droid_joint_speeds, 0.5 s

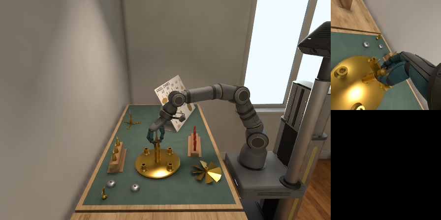R joints 16 22 33 75 -6 50 -10, 576 111 928, -1 -1 -100, 92 39 -1, 19, tips 12 24 104, 20 54 105, 5 56 105. Torso joints 351. Base. Camera 533 860 1414, 0 -92 -40, -100 0 -1

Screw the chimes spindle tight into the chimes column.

[-0.88, 0.33, -0.57, -0.54, -0.92, 0.97, 2.23, 0.97, 0.000, 0.000, 0.001, 0.000, -0.001, -0.001, 0.000, -0.001, 0.000, 0.000, 0.000, 0.000, 0.000]
